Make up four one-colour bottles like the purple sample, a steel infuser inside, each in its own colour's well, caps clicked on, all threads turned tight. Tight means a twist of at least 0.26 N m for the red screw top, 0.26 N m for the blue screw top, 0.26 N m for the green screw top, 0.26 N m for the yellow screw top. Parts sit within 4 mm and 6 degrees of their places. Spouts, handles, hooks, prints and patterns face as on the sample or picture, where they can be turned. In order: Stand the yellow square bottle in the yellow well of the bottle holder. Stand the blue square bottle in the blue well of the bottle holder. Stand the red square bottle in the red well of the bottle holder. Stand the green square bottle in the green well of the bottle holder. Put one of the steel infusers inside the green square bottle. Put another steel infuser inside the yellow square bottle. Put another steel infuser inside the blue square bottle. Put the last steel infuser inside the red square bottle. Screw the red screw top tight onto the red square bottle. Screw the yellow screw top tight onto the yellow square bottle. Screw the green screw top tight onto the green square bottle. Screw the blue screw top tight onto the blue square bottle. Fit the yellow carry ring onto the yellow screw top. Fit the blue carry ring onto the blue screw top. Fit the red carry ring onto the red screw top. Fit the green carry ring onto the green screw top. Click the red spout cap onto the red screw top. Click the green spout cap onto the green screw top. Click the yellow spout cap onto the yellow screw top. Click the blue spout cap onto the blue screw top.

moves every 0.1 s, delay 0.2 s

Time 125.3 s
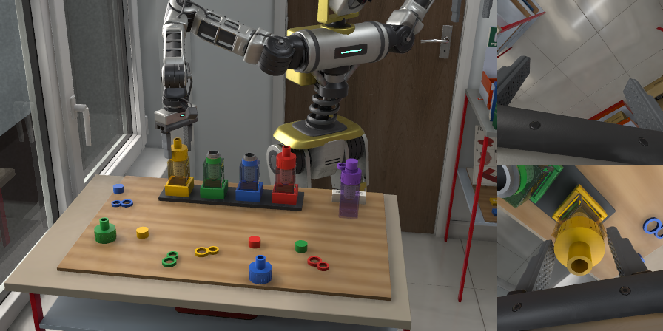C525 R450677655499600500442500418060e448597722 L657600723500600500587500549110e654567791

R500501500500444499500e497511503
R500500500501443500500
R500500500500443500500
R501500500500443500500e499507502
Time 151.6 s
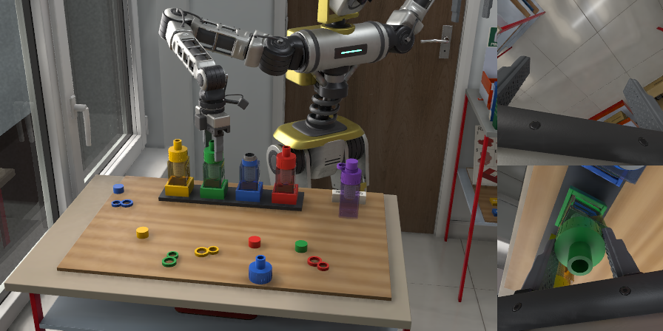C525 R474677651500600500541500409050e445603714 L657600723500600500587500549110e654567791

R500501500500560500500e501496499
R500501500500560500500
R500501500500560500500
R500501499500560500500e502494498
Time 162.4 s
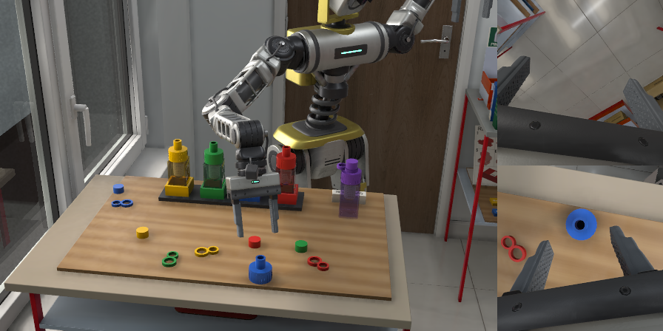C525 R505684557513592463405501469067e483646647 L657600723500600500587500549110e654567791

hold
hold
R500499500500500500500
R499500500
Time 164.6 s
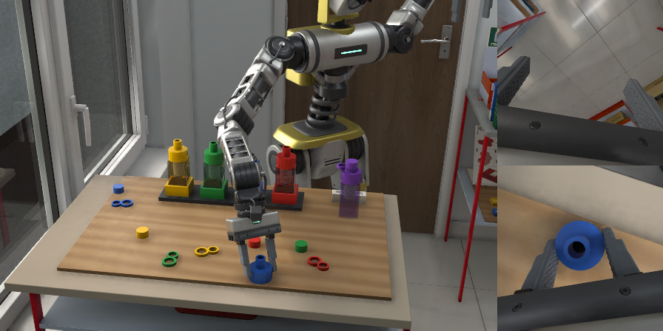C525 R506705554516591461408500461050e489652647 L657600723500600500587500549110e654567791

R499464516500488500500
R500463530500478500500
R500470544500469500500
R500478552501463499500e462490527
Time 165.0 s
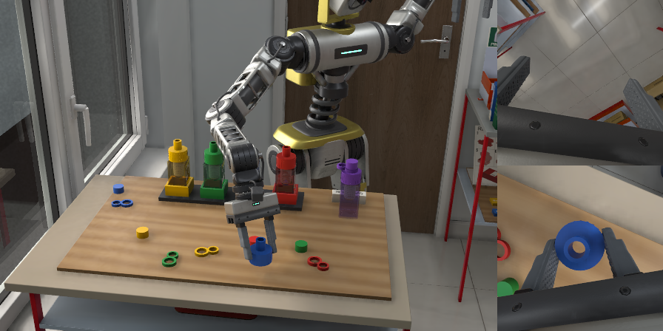C525 R506693558521591463413499450050e483649648 L657600723500600500587500549110e654567791

R500482555501461499500e466487526
R500483556501460500500
R499483557501460500500
R498482557501460499500
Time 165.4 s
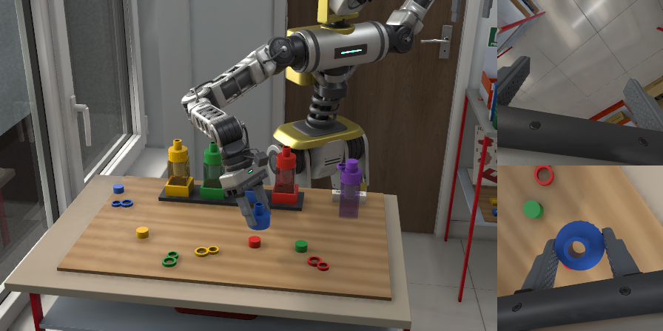C525 R505683580536591478451499413050e466644659 L657600723500600500587500549110e654567791

R498483557501461499500
R498483556501461500500e487428519
R498482555501461500500
R496482556501461499500
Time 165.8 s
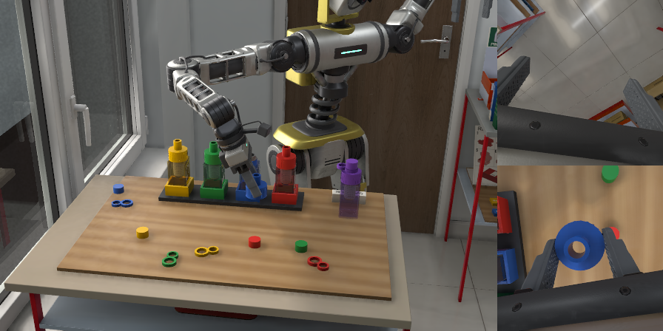C525 R504676604542591502507500400050e455626669 L657600723500600500587500549110e654567791

R495482556501460499500
R494482556501460500500
R493483555501461500500
R493484551501464499500
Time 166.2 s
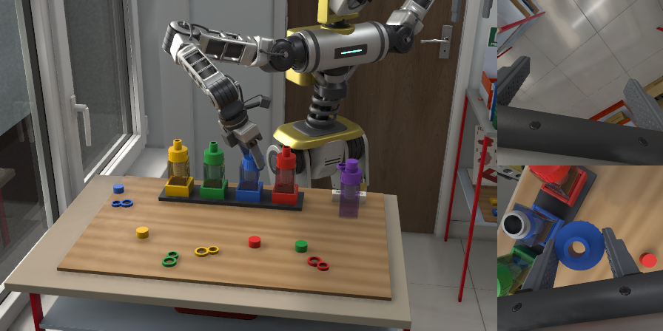C525 R502668628533591525561500420050e453604676 L657600723500600500587500549110e654567791

R495492538501473499500
R497501523500483500500
R498504511500491500500
R499503504500496500500
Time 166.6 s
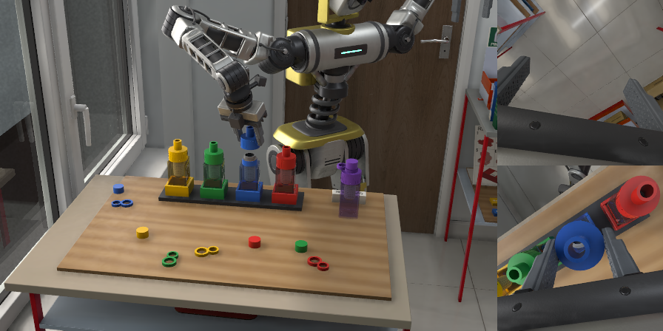C525 R500663645520591537588500453050e452596685 L657600723500600500587500549110e654567791

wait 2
R500500500
hold
R500501500
R500507500
R500516500
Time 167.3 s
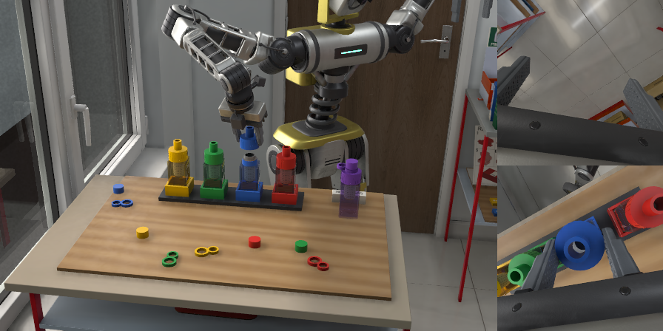C525 R499665648517591539592500461050e452595686 L657600723500600500587500549110e654567791

R500520500
R500520500
R500515500
R500511501
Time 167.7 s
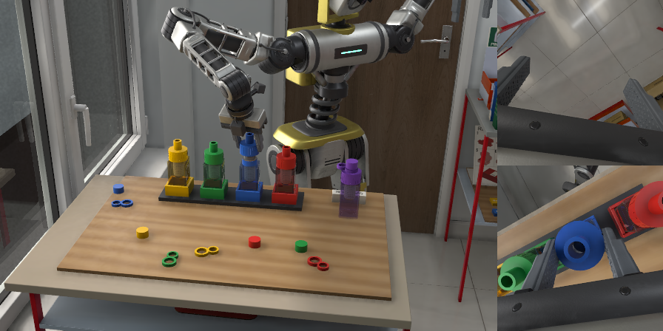C525 R499670649517591539592500460050e452597684 L657600723500600500587500549110e654567791

R500506500
R500502500
hold
hold
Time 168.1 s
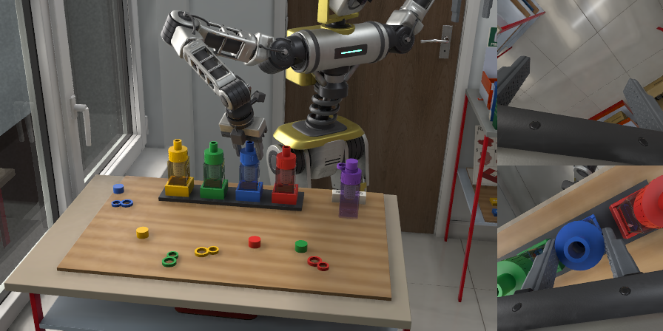C525 R499675649517591538592500461050e452599683 L657600723500600500587500549110e654567791

R500501500500500500513
hold
hold
hold
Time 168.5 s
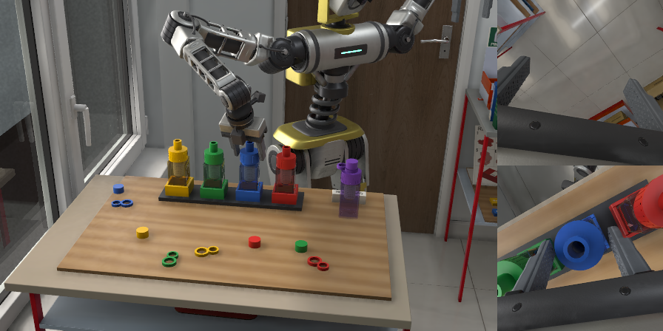C525 R499676649517591538592500461063e452599683 L657600723500600500587500549110e654567791

R500500500497497501500
R500500500491491504500
R499500499484486506500
R499500498478481506500
R499501498477480505500
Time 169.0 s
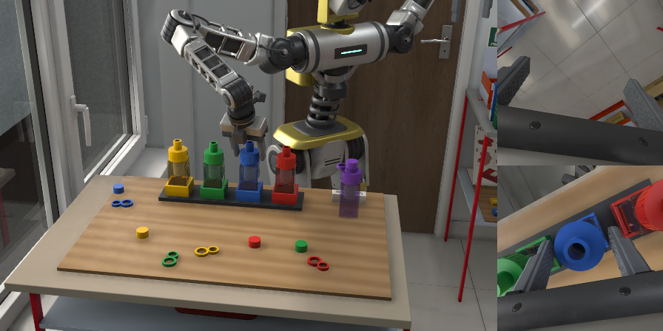C525 R499676649514592536593500464063e452598683 L657600723500600500587500549110e654567791

R500501498481483503500
R500501499488489501481
R500500499495495500500
hold
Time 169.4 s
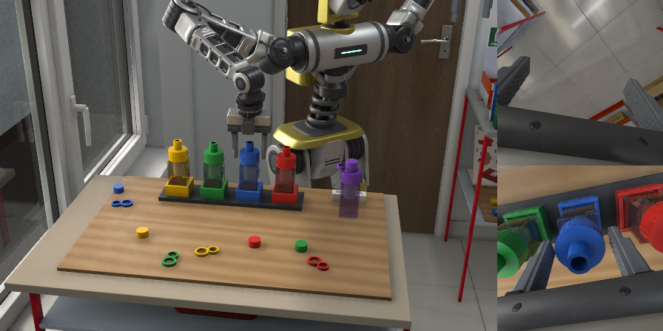C525 R499676648501600508600500490063e452591691 L657600723500600500587500549110e654567791

hold
R500500500
hold
hold
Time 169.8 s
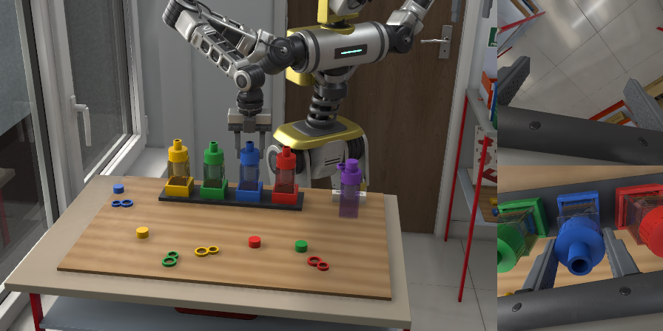C525 R499676648500600500600500497050e452590693 L657600723500600500587500549110e654567791

R500501500499524500500e504493499
R500501500499548500500
R500501500500557500500
R499502500500557500500
R499502499500558500500
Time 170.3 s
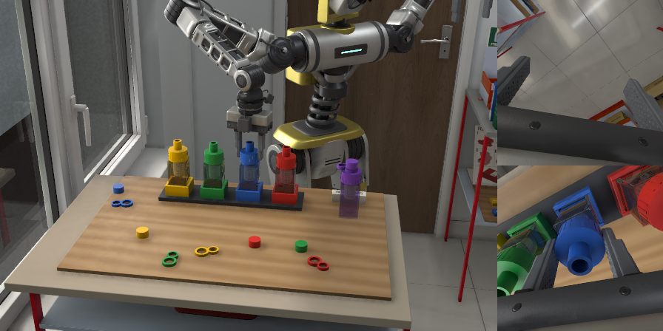C525 R499676648500600500589500454050e454588693 L657600723500600500587500549110e654567791

R500501500500558501500
R500501500500558501500e510487496
R499502500500558501500
R499502500500558501500
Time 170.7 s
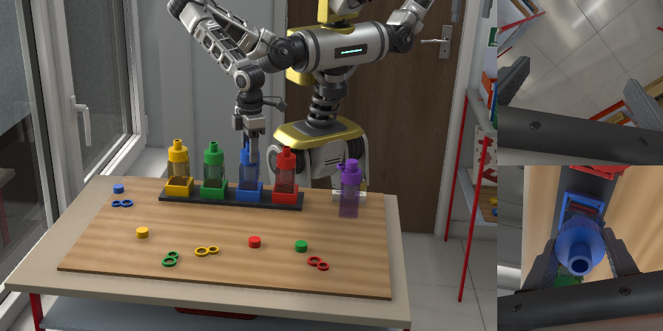C525 R499676648500600500523500403050e456584692 L657600723500600500587500549110e654567791

R499502500500558501500
R499502500500558501500e515485495
R499501500500558500500
R500501500501557501500e507494496
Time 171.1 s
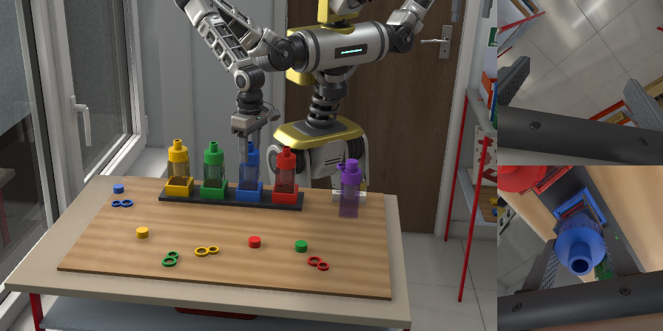C525 R499677648500600500450500413050e461578691 L657600723500600500587500549110e654567791

R500502500501557501500e498502497
R500502500500558500500e499501498
R499502501500558500500e499501499
R500501500501558500500e499501499
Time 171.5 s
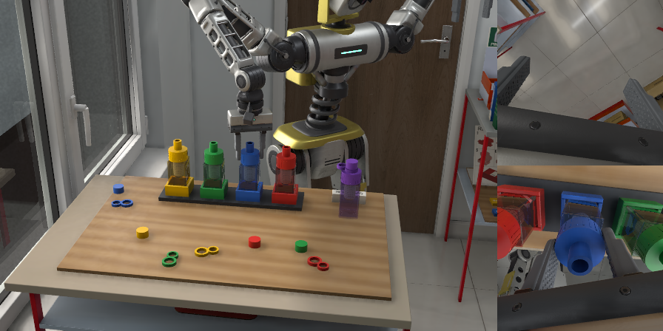C525 R499677648500600500400500492050e464575690 L657600723500600500587500549110e654567791

R500501500501558500500e500500498
R500502500500558500500e499502499
R500502500500558500500e501500499
R500501500500558499500e499502500
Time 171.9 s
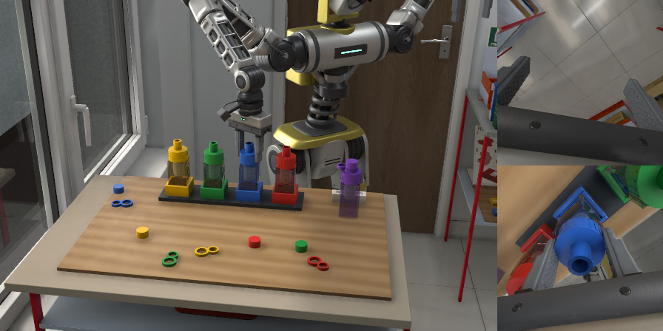C525 R499677648500600500429500570050e464575690 L657600723500600500587500549110e654567791

R500501500500558499500
R500501500500558500500
R501501500500554500500e515488494
R501501499500534500500
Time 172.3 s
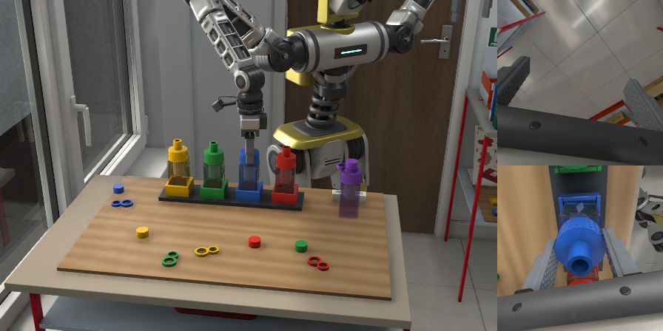C525 R499677648500600500496500600050e465574690 L657600723500600500587500549110e654567791

R500501499500512499500
R500501500500502499500
hold
R500501500500500500510
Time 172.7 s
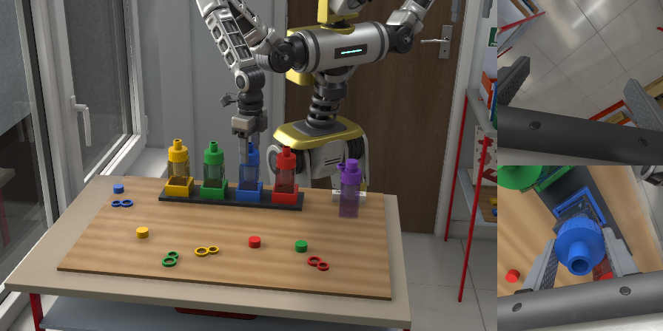C525 R499677648500600500546500589050e469570688 L657600723500600500587500549110e654567791

hold
R500499500500495499500
R500499500500475499500
R500500500500454500500
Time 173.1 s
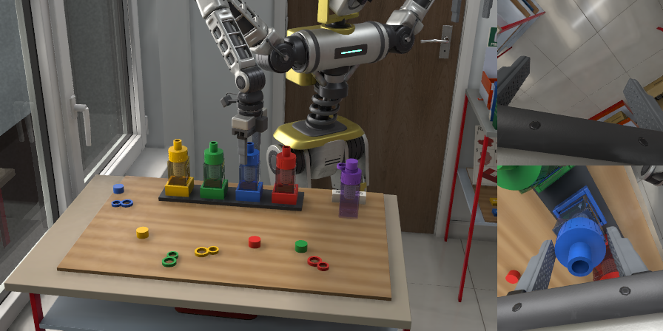C525 R499677648500600500546500589060e469570688 L657600723500600500587500549110e654567791

R500500500500443500500
R500500500500441500500
R500500500500441500500
R500500500500442500500
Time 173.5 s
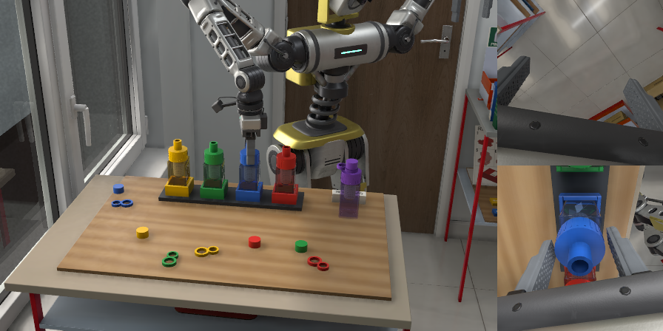C525 R499677648500600500480500598060e464575690 L657600723500600500587500549110e654567791

R500500500500442500500
R500500500500441500500
R500500500500441500500
R500500500500442500500
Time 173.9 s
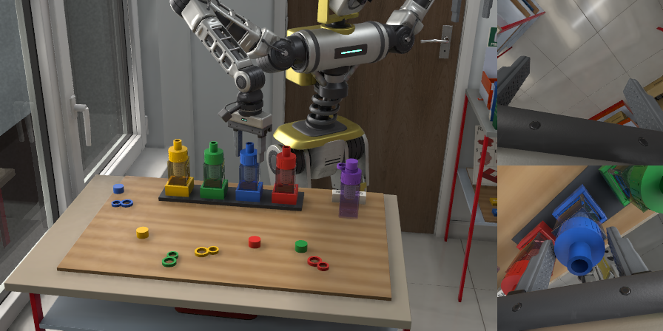C525 R499677648500600500412500548060e458581691 L657600723500600500587500549110e654567791

R500500500500442500500
R500500500500441500500
R500500500500441500500
R500500500500441500500
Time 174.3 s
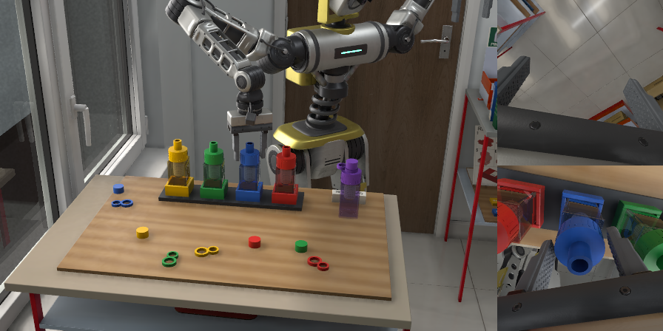C525 R499677648500600500407500464060e455586692 L657600723500600500587500549110e654567791

R500500500501441500500
R500500500501442500500
R500500500500442500500
R500500500500441500500
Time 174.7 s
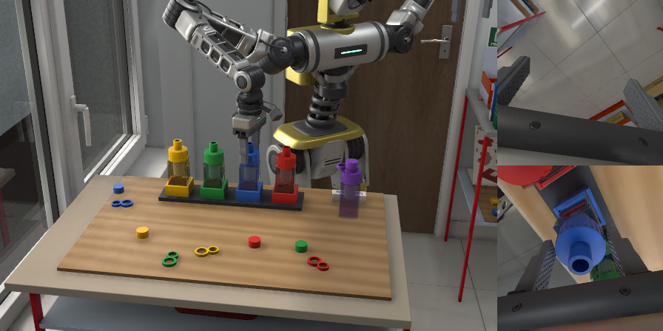C525 R499677648500600500469500405060e453590693 L657600723500600500587500549110e654567791

R500500500500441500500
R500500499500441500500
R500500500500441500500
R500500500500442500500
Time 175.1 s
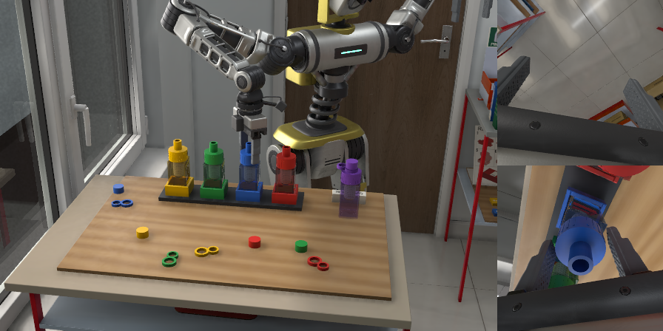C525 R499677648500600500553500415060e451593693 L657600723500600500587500549110e654567791

R500500500501442500500
R500500500501441500500
R500500500500441500500
R500500500500445500484
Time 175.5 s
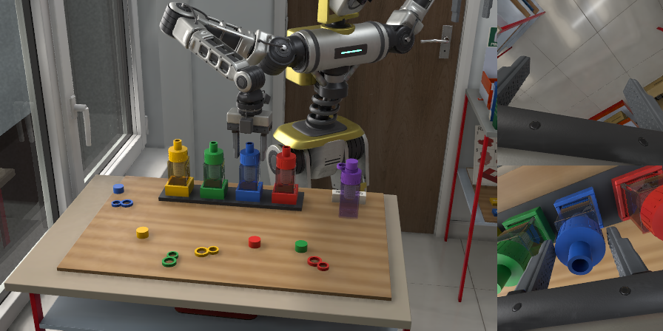C525 R499677648500600500599500486060e450595693 L657600723500600500587500549110e654567791

R500500500500465500500
hold
hold
hold
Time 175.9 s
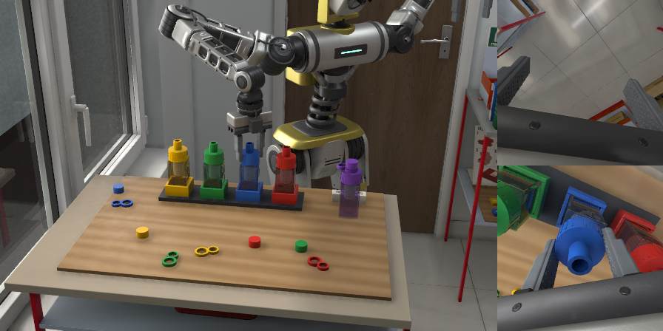C525 R499677648500600500588500548050e449597694 L657600723500600500587500549110e654567791

hold
R500501500500525500500
R500501500500549500500
R500501500500559500500
R500501500500560500500e501498500
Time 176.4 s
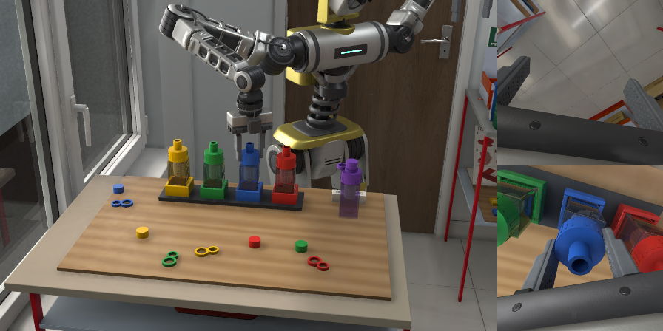C525 R499677648500600500597500524050e449597694 L657600723500600500587500549110e654567791

R500501500500560500500
R500501500500560500500
R500501500500560500500
R500501500500560500500
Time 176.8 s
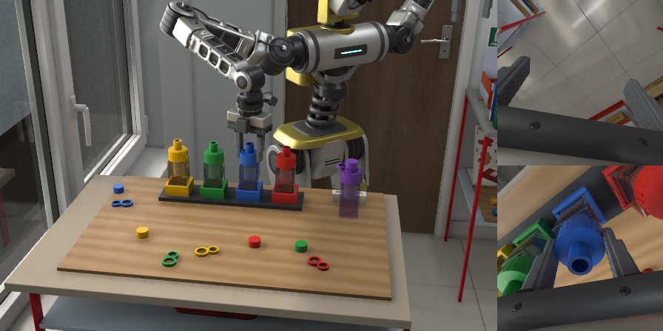C525 R499677648500600500580500440050e450595693 L657600723500600500587500549110e654567791

R500501500500560500500
R500501500500560500500
R499501500500560500500
R500501500500559500500
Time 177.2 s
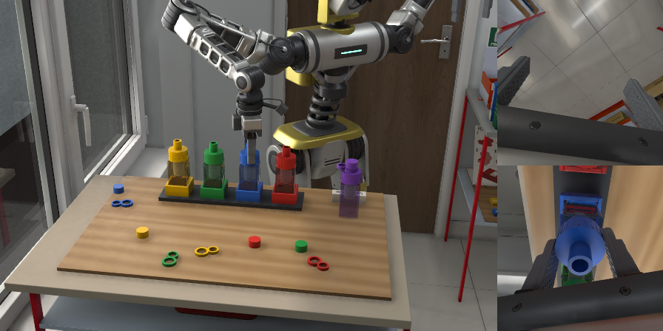C525 R499677648500600500504500400050e451592693 L657600723500600500587500549110e654567791

R500501500500559501500
R500501500500560500500
R499501500500560500500
R500501500500560500500
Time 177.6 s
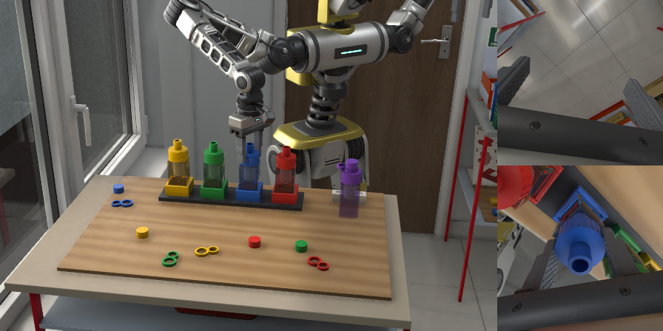C525 R499677648500600500433500426050e453589692 L657600723500600500587500549110e654567791

R500501500500560500500e505493497
R500501500500560500500
R500501500500560500500
R500501500500560500500
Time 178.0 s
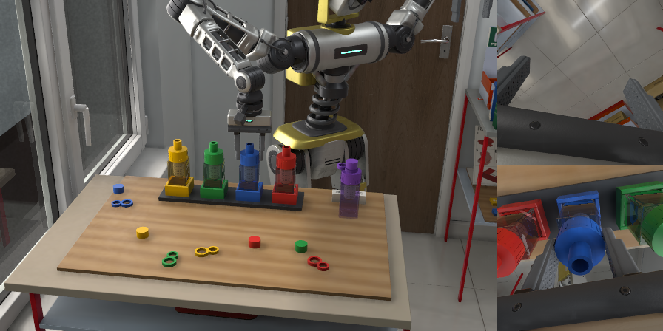C525 R499677648500600500401500517050e456585692 L657600723500600500587500549110e654567791

R500501500500560500500
R500501500500560500500
R500501500500560500500
R500501500500560500500
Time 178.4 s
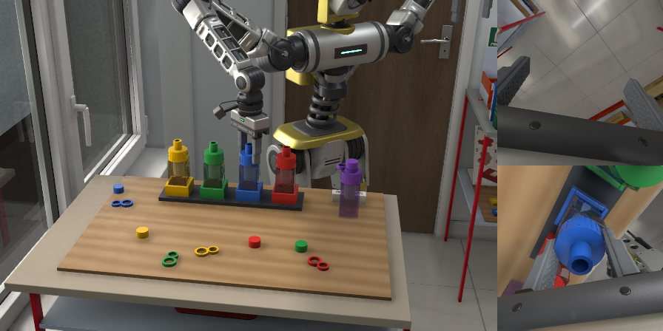C525 R499678648500600500451500587050e459580691 L657600723500600500587500549110e654567791

R500501500500560500500
R500500500500555500500
R500500500500535500500
R500500500500513500500
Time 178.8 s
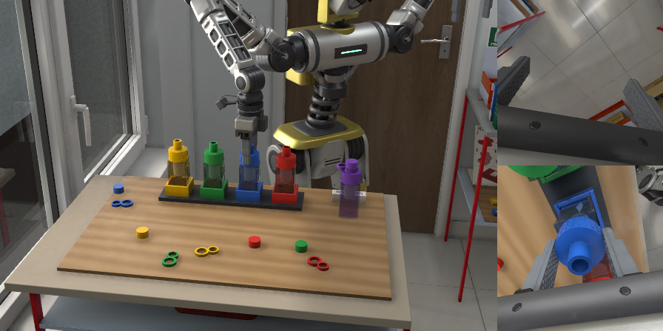C525 R499678648500600500537500593050e465574689 L657600723500600500587500549110e654567791

hold
hold
R500500500500500500510
hold
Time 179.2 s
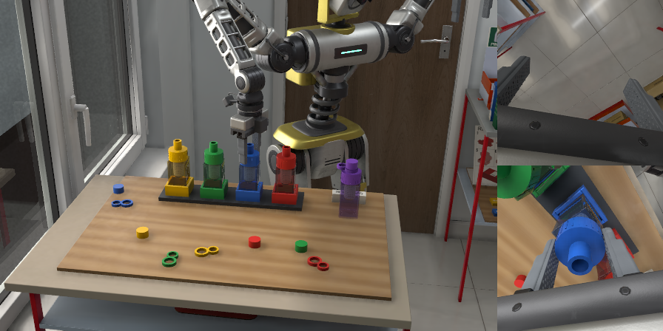C525 R499678648500600500555500583050e468571688 L657600723500600500587500549110e654567791

hold
hold
R500500500500488500500
R500500500500466500500
R500500500500451500500
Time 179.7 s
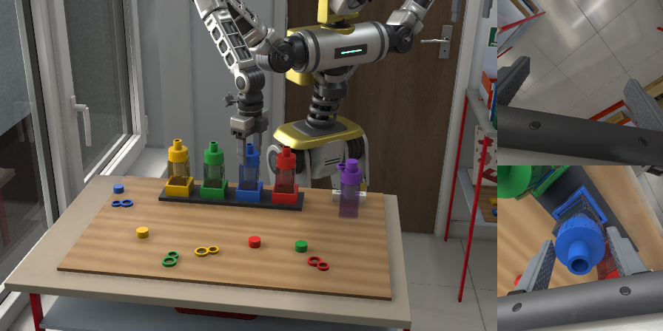C525 R499678648500600500554500584060e468571688 L657600723500600500587500549110e654567791

R500500500500446500500
R500500500500445500500
R500500500500445500500
R500500500500445500500
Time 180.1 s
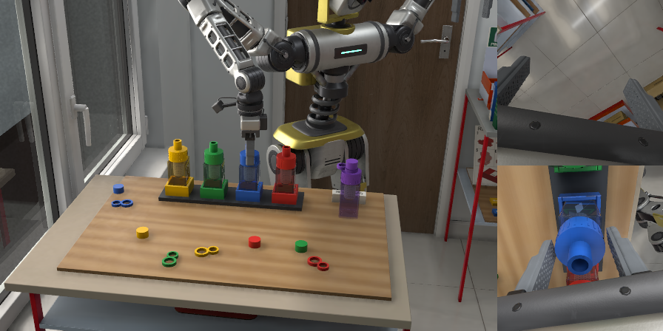C525 R499678648500600500485500599060e463576690 L657600723500600500587500549110e654567791

R500500499500446500500
R500500499500446500500
R500500500500445500500
R500500501500445500500
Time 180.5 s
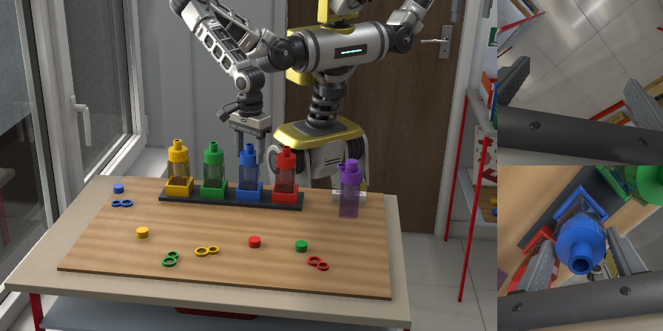C525 R499678648500600500418500557060e458582691 L657600723500600500587500549110e654567791

R500500500500445500500
R500500500500458500500
R500500500500480500500
hold
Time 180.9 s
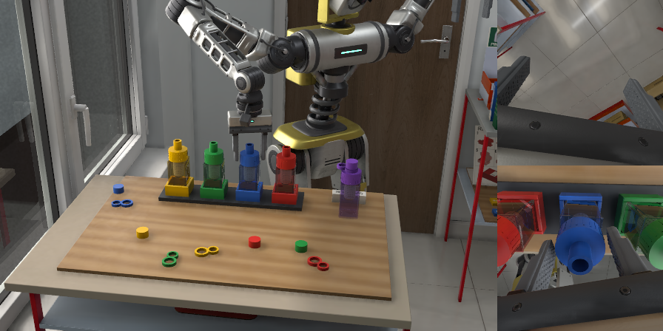C525 R499678648500600500402500481060e455586692 L657600723500600500587500549110e654567791

R500500500500499500500
R500500500500500500484
hold
hold
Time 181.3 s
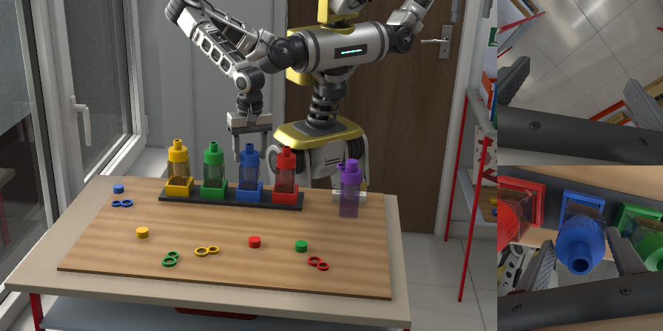C525 R499678648500600500404500471060e454587692 L657600723500600500587500549110e654567791

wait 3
R500500500500521500500
R500500500500541500500
R500500500500549500500
R500500500500549500500
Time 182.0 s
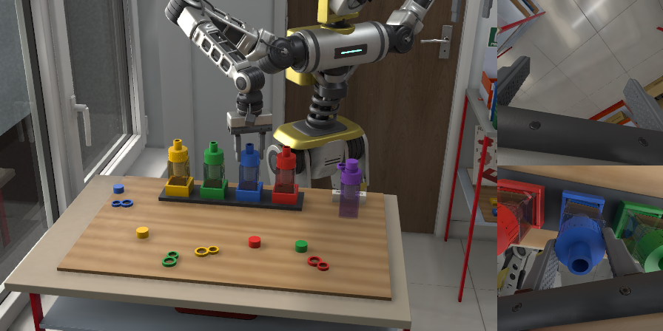C525 R499678648500600500403500475050e455586692 L657600723500600500587500549110e654567791

R500500500500550500500
R500500500500550500500
R500500500500550500500
R500500500500549500500e507493497
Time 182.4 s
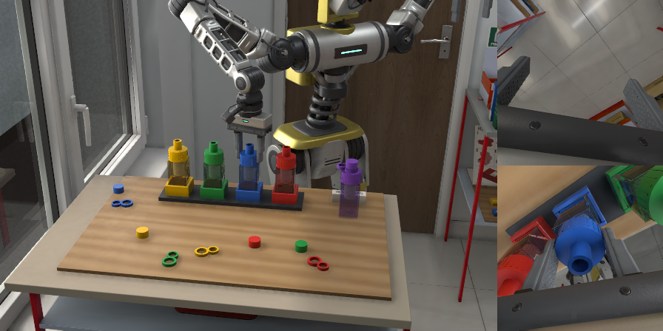C525 R499678648500600500415500553050e457582691 L657600723500600500587500549110e654567791

R500500500500544500500
R500500500500537500500
R500500500500529500500
R500500500500522500500
